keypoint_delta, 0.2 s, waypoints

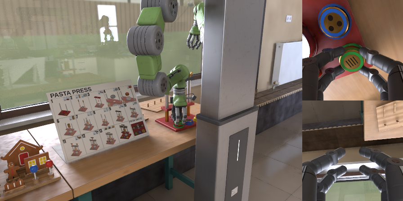R 301 125 1762, -13 97 20, -83 0 -55, 22, tips 18 -19 146, 18 19 147, -18 19 147, -18 -19 147. L 137 464 1178, 0 100 0, 15 0 -99, 22, tips 19 18 146, 18 -21 146, -18 -21 146, -18 19 146. Base. Camera 509, -1 28 96, 100 2 0

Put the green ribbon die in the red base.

R500500500504500503497500498i500500500m500500500r500499500 L500507500497501516502500486t498479490i503531484m503532485r503470485 B500500500
